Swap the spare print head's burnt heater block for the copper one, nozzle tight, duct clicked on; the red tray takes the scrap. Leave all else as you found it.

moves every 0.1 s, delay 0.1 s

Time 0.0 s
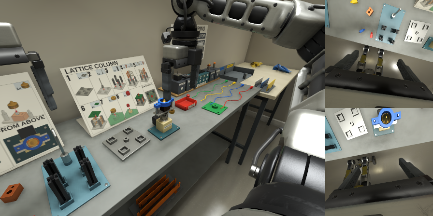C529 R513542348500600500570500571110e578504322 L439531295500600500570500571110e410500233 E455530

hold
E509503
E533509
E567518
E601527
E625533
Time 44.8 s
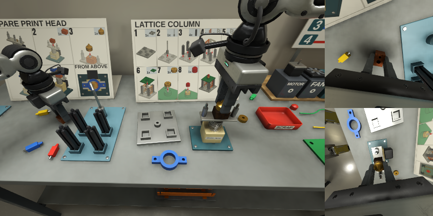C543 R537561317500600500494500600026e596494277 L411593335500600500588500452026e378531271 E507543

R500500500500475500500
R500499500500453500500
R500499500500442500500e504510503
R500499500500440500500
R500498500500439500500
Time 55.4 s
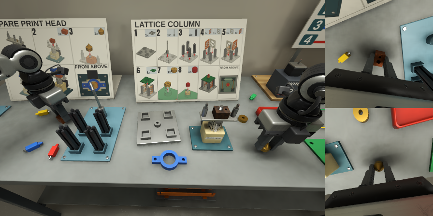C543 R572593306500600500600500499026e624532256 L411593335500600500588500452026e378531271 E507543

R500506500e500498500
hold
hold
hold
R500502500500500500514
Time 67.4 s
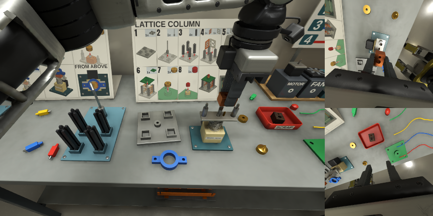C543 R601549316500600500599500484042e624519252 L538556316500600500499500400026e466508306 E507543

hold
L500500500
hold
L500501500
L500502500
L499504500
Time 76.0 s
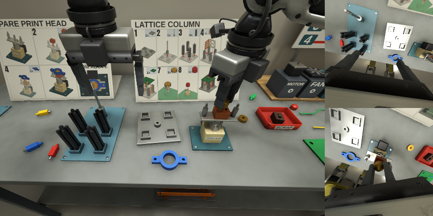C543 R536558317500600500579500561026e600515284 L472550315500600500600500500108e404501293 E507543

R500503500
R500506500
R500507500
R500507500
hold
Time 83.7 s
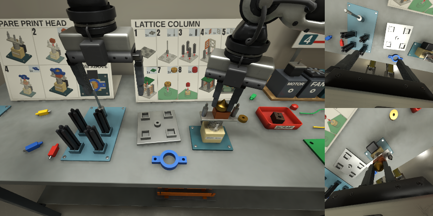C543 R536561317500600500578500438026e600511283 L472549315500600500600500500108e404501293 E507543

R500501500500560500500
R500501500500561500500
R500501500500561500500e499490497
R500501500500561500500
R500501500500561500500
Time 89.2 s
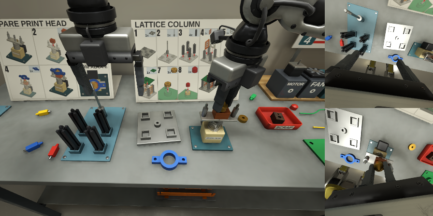C543 R536561317500600500584500554026e600516284 L472550315500600500600500500108e404501293 E507543

R500500500500525499500
R500501500500547500500
R500501500500558500500e499491498
R500501500500561500500
R500501500500561500500
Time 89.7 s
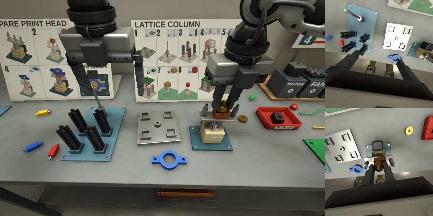C543 R536561317500600500599500489026e600513284 L472550315500600500600500500108e404501293 E507543

R500501500500561500500
R500501500500561500500e499491498
R500501500500560500500
R500501500500560500500
R500501500500561500500
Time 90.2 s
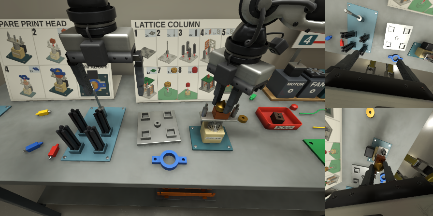C543 R536561317500600500523500403026e600510283 L472550315500600500600500500108e404501293 E507543

R500501500500561500500e499490497
R500501500500561500500
R500501500500561500500
R500501500500560500500
R500501500500560500500e497489497
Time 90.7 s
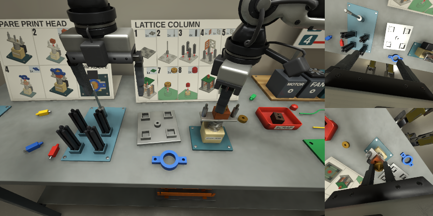C543 R536562317500600500422500437026e599505281 L472550315500600500600500500108e404501293 E507543

R500501500500561500500
R500501500500561500500
R500501500500561500500
R500501500500561500500e496488496
R500501500500560500500
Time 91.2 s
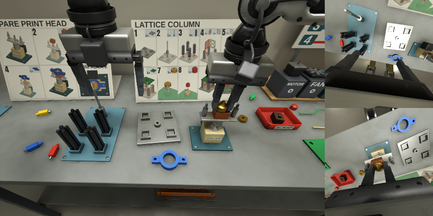C543 R536562317500600500405500532026e598499279 L472550315500600500600500500108e404501293 E507543

R500501500500560500500
R500501500500561500500
R500501500500561500500e494487496
R500501500500556500500
R500501500500536500500
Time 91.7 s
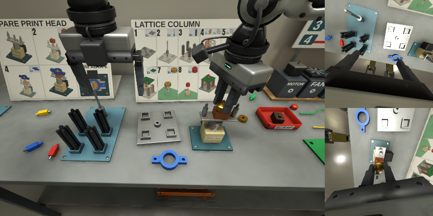C543 R536562317500600500487500599026e595493277 L472549315500600500600500500108e404501293 E507543

hold
R500501500500502500500
hold
R500501500500500500510
R500501500500499500509
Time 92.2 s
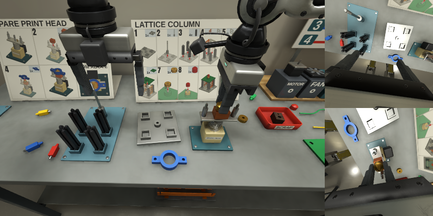C543 R537562317500600500509500600035e595492277 L472550315500600500600500500108e404501293 E507543

R500500500500499500500
hold
R500499500500496500500
R500500500500475500500
R500500500500453500500
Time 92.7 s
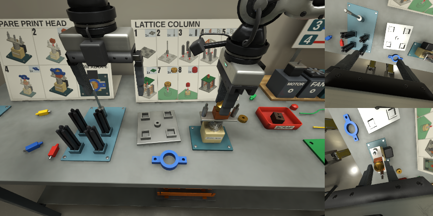C543 R536562317500600500493500600035e595493277 L472549315500600500600500500108e404501293 E507543

R500501500500442500500
R500500500500440500500e504510503
R500500500500439500500
R500500500500439500500
R500500501500439500500
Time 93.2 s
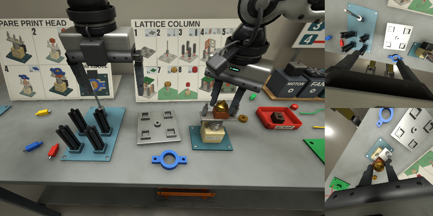C543 R536562317500600500408500540035e598500280 L472549315500600500600500500108e404501293 E507543

R500500500500439500500e503509503
R500500500500439500500
R500500500500440500500
R500500500500440500500
R500500500500439500500e502508502
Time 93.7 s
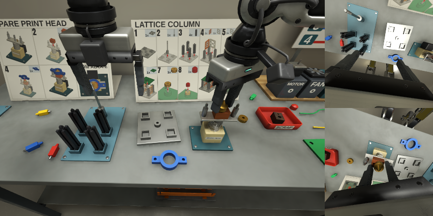C543 R536562317500600500424500435035e599505281 L472549315500600500600500500108e404501293 E507543

R500500500500439500500
R500500500500440500500
R500501500499440500500
R500500500499439500500e501506502
R500500500500439500500
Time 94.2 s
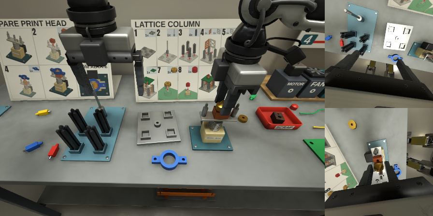C543 R536562317500600500525500403035e600510283 L472549315500600500600500500108e404501293 E507543

R500500500500439500500
R500501500500439500500
R500500501500440500500e501506501
R500500500500440500500
R500499500500439500500
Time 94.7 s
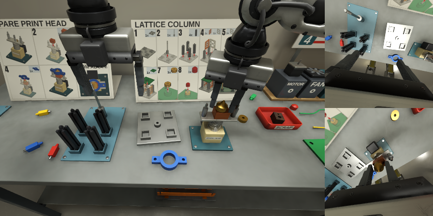C543 R536562317500600500598500480035e600514284 L472550315500600500600500500108e404501293 E507543

R500500500500439500500
R500500500500443500500e500504501
R500500500500464500500
R500500500500487500465
hold
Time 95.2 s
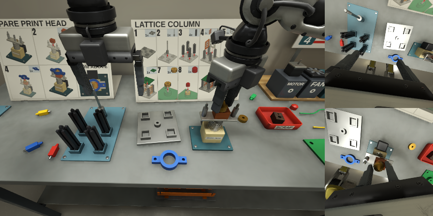C543 R536561317500600500584500554035e600516284 L472549315500600500600500500108e404501293 E507543

hold
hold
R500500500500504500500
R500500500500525500500
R500501500500547500500
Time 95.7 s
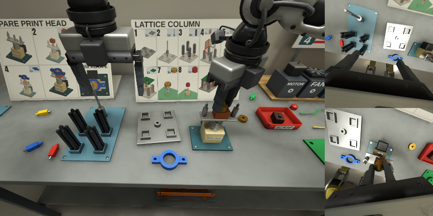C543 R536562317500600500591500541026e600516284 L472549315500600500600500500108e404501293 E507543

R500501500500558500500
R500501500499560500500e499491498
R500501500499561500500
R500501500500561500500
R500501500500561500500
